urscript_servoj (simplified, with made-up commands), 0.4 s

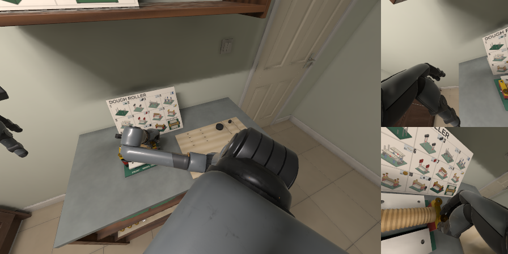R joints 12 21 -27 104 -13 -109 93, 519 -268 132, 0 1 -100, 34 -94 -1, 16, tips 17 31 123, 25 63 125, 6 63 124, -13 42 56. L joints 92 57 -67 92 -107 79 -124, 606 59 430, 0 0 -100, -100 0 0, 96, tips 17 13 122, 29 -106 123, 6 -107 125, -18 -107 121. Torso joints 757. Base. Head -53 47. Camera 101 -63 711, 41 -54 -73, -80 -61 0
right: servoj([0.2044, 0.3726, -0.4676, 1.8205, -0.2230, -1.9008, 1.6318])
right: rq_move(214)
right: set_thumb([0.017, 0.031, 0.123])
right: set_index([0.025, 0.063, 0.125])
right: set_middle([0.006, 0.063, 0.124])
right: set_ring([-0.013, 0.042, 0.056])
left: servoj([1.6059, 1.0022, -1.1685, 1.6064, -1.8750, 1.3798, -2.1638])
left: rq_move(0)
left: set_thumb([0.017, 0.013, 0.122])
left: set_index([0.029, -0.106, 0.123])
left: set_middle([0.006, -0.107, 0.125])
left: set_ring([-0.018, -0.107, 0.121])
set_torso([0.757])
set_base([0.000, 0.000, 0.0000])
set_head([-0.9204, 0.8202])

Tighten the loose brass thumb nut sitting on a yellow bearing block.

right: servoj([0.2062, 0.3677, -0.4692, 1.8216, -0.2276, -1.9116, 1.6379])
right: rq_move(252)
right: set_thumb([0.018, 0.045, 0.119])
right: set_index([0.024, 0.055, 0.122])
right: set_middle([0.006, 0.055, 0.121])
right: set_ring([-0.013, 0.043, 0.056])
left: servoj([1.6051, 1.0066, -1.1672, 1.6120, -1.8737, 1.3798, -2.1623])
set_base([0.000, 0.000, -0.0003])
